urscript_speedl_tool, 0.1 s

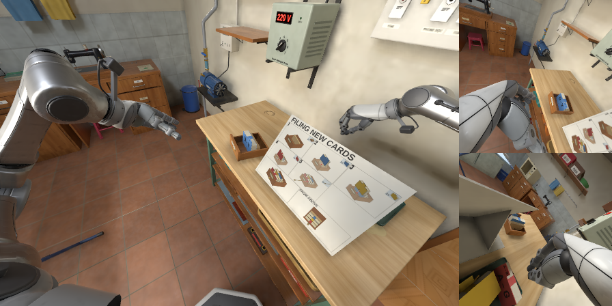R 469 396 541, 5 96 29, -79 -14 60, 0, tips 18 45 134, 25 56 136, 7 54 135, -11 56 132. L -155 275 388, 78 62 10, 38 -34 -86, 104, tips 9 10 133, 25 -112 135, 6 -113 135, -11 -113 131. Base. Camera 1395, 0 69 72, 100 0 0

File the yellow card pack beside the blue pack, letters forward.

speedl(in_tool([-0.016, 0.046, 0.142, 0.38, 0.50, 0.96]), a=5) # right
rq_move(255) # right
set_thumb([0.000, 0.000, 0.000]) # right
set_index([0.000, 0.000, 0.000]) # right
set_middle([0.000, 0.000, 0.000]) # right
set_ring([0.000, 0.000, 0.000]) # right
speedl(in_tool([0.000, 0.000, 0.000, 0.00, 0.00, 0.00]), a=5) # left
rq_move(0) # left
set_thumb([0.000, 0.000, 0.000]) # left
set_index([0.000, 0.000, 0.000]) # left
set_middle([0.000, 0.000, 0.000]) # left
set_ring([0.000, 0.000, 0.000]) # left
set_base([0.000, 0.000, 0.00])
